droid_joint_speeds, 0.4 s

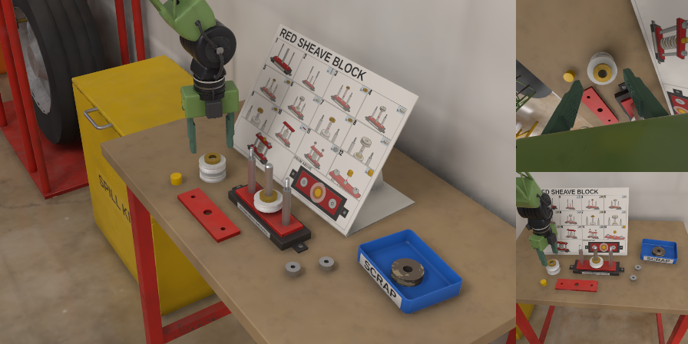R joints -8 44 103 0 33 -78, 855 115 77, 0 0 -100, 100 -7 0, 69. Torso joints 687. Base. Camera 521 -1069 857, 29 77 -57, 94 -34 1

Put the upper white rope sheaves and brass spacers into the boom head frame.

[0.00, 0.07, 0.02, 0.00, -0.09, 0.00, 0.34, 0.000, 0.000, 0.000, 0.000]
